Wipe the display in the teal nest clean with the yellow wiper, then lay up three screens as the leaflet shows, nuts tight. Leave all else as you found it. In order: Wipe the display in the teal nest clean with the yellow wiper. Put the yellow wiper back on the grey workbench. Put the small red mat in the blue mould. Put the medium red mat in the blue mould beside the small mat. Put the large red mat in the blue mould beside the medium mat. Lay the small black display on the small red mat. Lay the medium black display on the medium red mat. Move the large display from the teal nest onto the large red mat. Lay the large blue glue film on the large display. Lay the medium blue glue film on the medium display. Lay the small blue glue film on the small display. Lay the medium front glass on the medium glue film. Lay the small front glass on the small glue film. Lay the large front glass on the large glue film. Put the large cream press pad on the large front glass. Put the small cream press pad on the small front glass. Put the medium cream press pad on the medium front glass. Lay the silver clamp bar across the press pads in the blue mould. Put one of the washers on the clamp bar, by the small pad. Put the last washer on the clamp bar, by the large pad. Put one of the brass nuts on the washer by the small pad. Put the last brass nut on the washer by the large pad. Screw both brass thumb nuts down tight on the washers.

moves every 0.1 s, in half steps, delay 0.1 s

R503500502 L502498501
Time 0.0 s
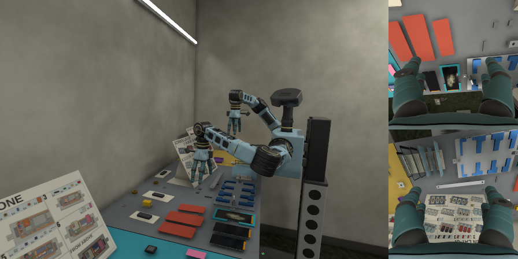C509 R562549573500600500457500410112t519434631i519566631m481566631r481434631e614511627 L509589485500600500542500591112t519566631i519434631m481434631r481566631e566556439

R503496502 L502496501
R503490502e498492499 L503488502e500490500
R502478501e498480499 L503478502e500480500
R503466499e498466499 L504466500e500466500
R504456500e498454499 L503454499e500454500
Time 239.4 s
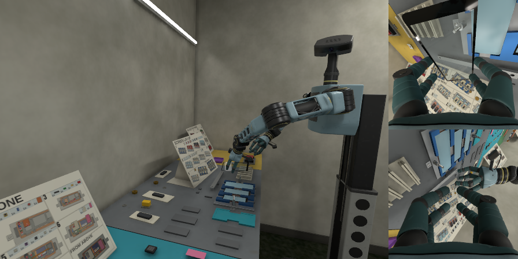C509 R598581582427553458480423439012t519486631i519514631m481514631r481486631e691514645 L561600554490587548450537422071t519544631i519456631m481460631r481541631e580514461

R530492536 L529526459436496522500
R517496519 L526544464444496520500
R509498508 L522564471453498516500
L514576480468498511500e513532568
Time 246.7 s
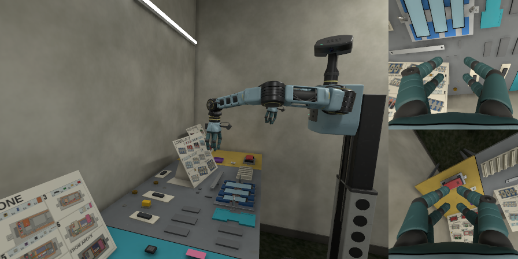C509 R646542655487598512430500428012t519486631i519514631m481514631r481486631e727486630 L525563521499600500457500409037t519526631i519473631m481473631r481528631e579495467

hold
hold
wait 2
B504502500
B512506500
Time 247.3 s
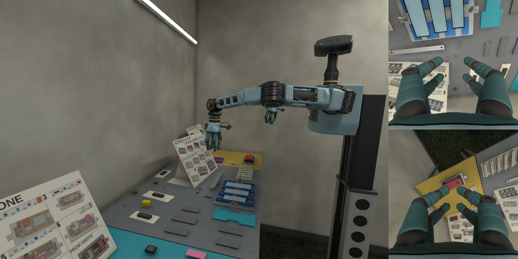C509 R646542655487598512431499428012t519486631i519514631m481514631r481486631e727486629 L525563521499600500458500409037t519526631i519473631m481473631r481528631e579495467

B522511499
R491500495501500498500 B532516499
B540520500
L493504496 B546523500
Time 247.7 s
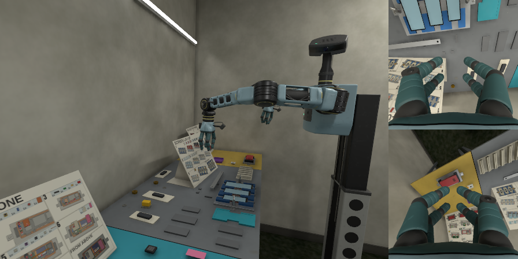C509 R629542652487598512430500428012t519486631i519514631m481514631r481486631e713486628 L508563519499600500457500410037t519526631i519473631m481473631r481528631e565495465

R497498498 B550525499
R503498499 B553526499
B554527499
B554527499
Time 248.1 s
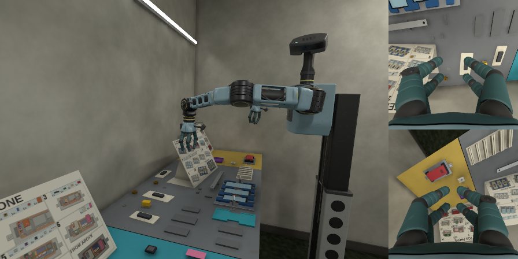C509 R604542649488598512430500428012t519486631i519514631m481514631r481486631e688486624 L483563516499600500457500410037t519526631i519473631m481473631r481528631e540495462

B551525499
B547523499
B541521499
L507496500500500500500 B534517499
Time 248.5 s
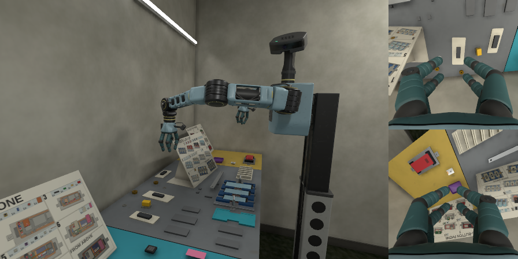C509 R583542646488598512430500429012t519486631i519514631m481514631r481486631e667486620 L461563513500600500457500410037t519526631i519473631m481473631r481528631e517494459

L508496498 B526512500
B517508500
L507496500
hold
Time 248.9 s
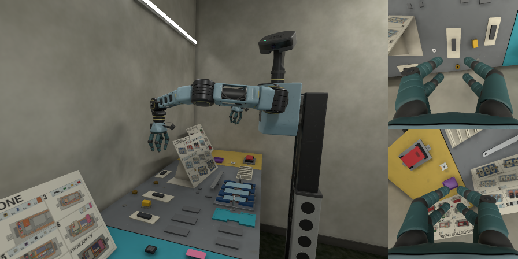C509 R576542645488598512430500429012t519486631i519514631m481514631r481486631e658486619 L455563512500600500457500410037t519526631i519473631m481473631r481528631e509494458

hold
hold
hold
hold
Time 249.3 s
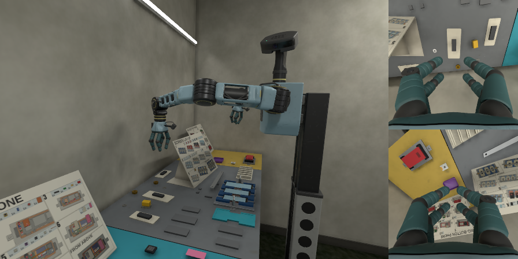C509 R577542645487598512430500429012t519486631i519514631m481514631r481486631e658486619 L456563512500600500457500410037t519526631i519473631m481473631r481528631e509495458

hold
hold
hold
hold
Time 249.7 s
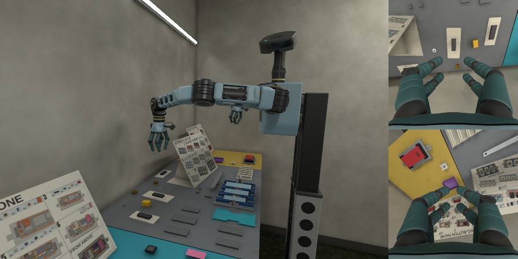C509 R577542645488598512430500429012t519486631i519514631m481514631r481486631e658486619 L455563512500600500457500410037t519526631i519473631m481473631r481528631e509495458

hold
hold
hold
R502504497 L502504497
